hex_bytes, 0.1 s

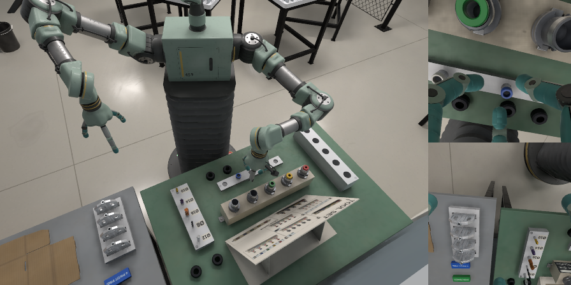R -386 726 572, 0 100 0, 100 0 3, 142, tips 0 -82 147, 71 41 147, -71 41 147. L 170 913 517, 0 100 0, -34 0 -94, 42, tips 0 29 147, 25 -14 146, -25 -14 146. Base. Camera 1044, 1 80 59, 100 -1 0

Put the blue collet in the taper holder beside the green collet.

8008008008008008000008008008008008008008008008007417C5893800800800B40800800800800800800800800800800800800
